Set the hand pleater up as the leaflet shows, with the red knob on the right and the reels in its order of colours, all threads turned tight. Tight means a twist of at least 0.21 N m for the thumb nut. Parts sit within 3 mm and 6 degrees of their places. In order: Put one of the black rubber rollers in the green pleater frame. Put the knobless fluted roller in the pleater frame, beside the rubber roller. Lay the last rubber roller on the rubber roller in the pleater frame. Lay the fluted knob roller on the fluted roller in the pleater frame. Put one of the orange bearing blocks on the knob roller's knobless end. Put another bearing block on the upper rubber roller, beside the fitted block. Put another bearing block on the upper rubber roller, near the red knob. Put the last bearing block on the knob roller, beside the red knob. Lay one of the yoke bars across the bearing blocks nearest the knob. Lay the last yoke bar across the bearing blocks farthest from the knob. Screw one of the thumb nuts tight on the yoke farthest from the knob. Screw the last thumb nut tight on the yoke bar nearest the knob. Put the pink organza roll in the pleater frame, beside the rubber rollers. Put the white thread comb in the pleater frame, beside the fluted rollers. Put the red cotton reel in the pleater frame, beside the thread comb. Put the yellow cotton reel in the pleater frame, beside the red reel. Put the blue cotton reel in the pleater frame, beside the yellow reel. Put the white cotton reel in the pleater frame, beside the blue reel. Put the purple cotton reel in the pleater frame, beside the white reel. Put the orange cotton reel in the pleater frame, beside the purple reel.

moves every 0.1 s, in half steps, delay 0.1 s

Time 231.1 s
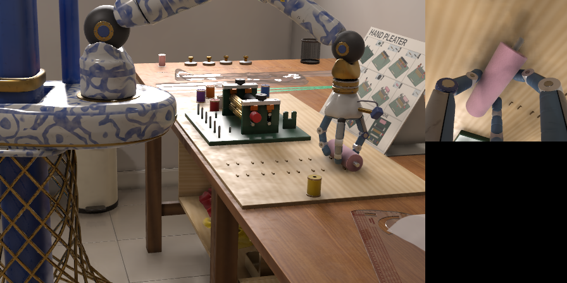C517 R580624648501600500403501475055t500467650i531519647m469520648e514525681

Ri493490497m507490497
Ri494489497m506489497
hold
R500496500
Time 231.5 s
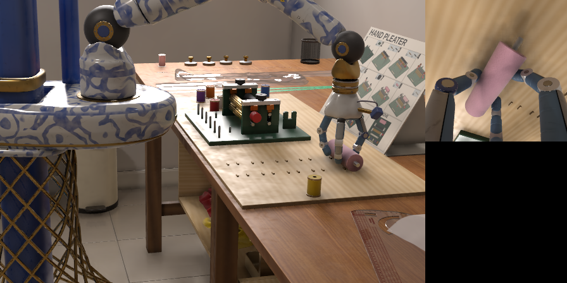C517 R579624648501600500403501475054t500465650i530518647m470518647e514525681

R500486500500494500500
R499472504500486500500
R494460515500468500500
R491454529500450500500
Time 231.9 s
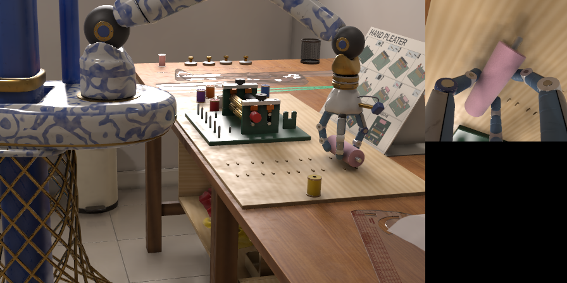C517 R579620649501600500407501464054t500465651i530517647m469517647e513521682

R487454542500436500500
R483454555500430500500
R479454562500428500500
R478456567501428502500
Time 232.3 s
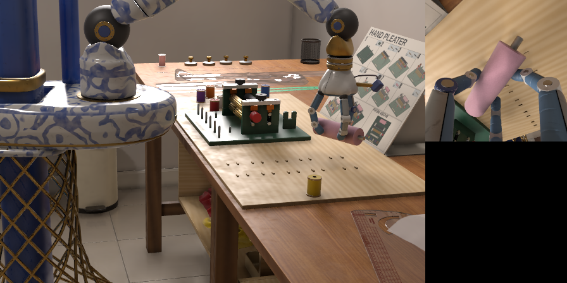C517 R576610660501600500434501425054t500465651i530517647m469517647e507511686

R478460571501428502500
R477462574501428502500
R475464574500428500500
R477468575500428500500
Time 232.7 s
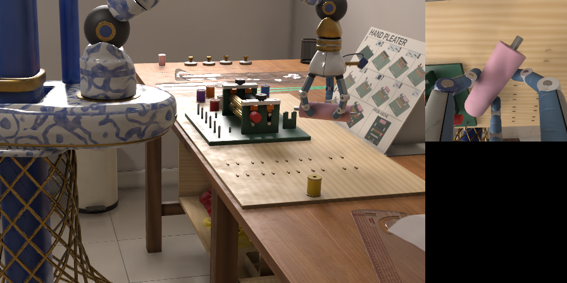C517 R571602675501600500480500402054t500465651i530517647m469517647e499502690

R475472576501430502500
R475474576501430502500
R475476576501430502500
R476478578500428500500
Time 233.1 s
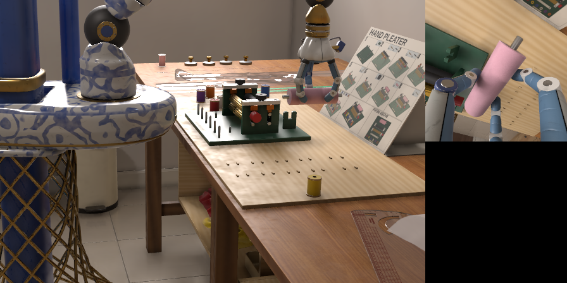C517 R567598689501600500525500403054t500465651i530517647m469517647e495497693

R475484576500428500500
R475488576501428502500
R475492576501430502500
R477498574501430502500
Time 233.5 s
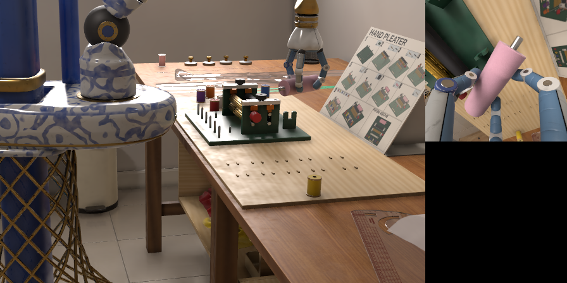C517 R561595705501600500570499429054t500465651i530517647m469517647e490494696

R476506572500428500500
R478512567502428499500
R480524564503430501500
R480536558501430502500e516514503
